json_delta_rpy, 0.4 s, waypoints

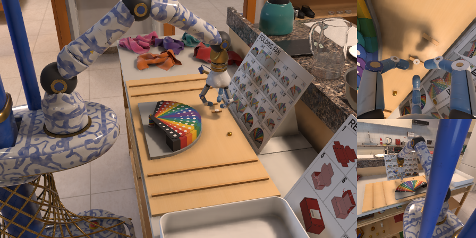R 605 65 843, 0 0 -100, 100 0 0, 34, tips 0 -25 133, 22 13 133, -22 12 133. Base. Camera 216 -1170 1573, 16 84 -52, 98 -20 -2

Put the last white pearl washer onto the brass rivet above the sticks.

{"arm": {"position": {"x": 0.3, "y": 0.2, "z": -18.4}, "grip": 0.14, "thumb": {"thumb_x": 0.0, "thumb_y": 6.0, "thumb_z": -0.3}, "index": {"index_x": -7.7, "index_y": -4.3, "index_z": -0.5}, "middle": {"middle_x": 7.3, "middle_y": -3.4, "middle_z": -0.6}}, "base": {"forward": 0.2, "left": -0.1, "turn_left": 0.0}}
